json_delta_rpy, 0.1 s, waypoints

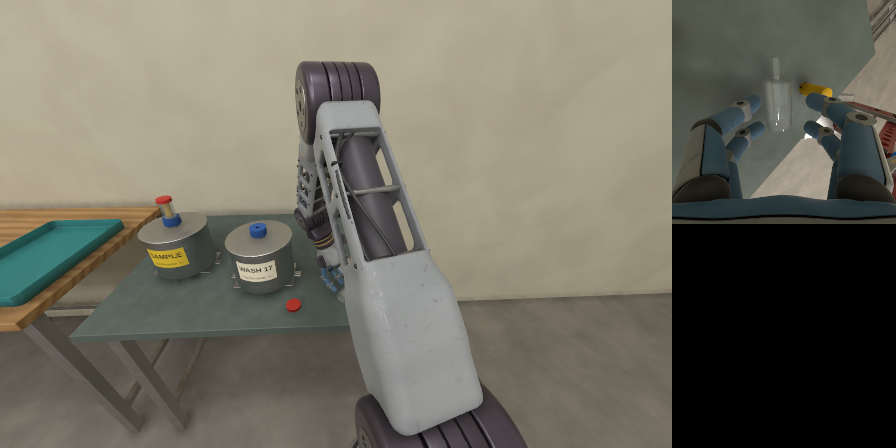R 696 -264 50, -42 -15 -90, -89 -16 44, 49, tips 18 -33 147, 18 32 147, -18 32 146, -18 -32 147. Base. Head -42 31. Camera 297 130 613, 64 -57 -52, -67 -75 0

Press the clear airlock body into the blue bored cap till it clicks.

{"arm": {"position": {"x": 0.0, "y": -0.2, "z": -17.7}, "rotation": {"roll": 0.0, "pitch": -0.2, "yaw": 0.8}, "thumb": {"thumb_x": 0.0, "thumb_y": 0.0, "thumb_z": 0.1}, "index": {"index_x": 0.0, "index_y": 0.6, "index_z": -0.1}, "middle": {"middle_x": 0.0, "middle_y": 0.2, "middle_z": 0.5}, "ring": {"ring_x": 0.0, "ring_y": -0.4, "ring_z": 0.0}}, "head": {"pan": 0.1, "tilt": 0.0}}
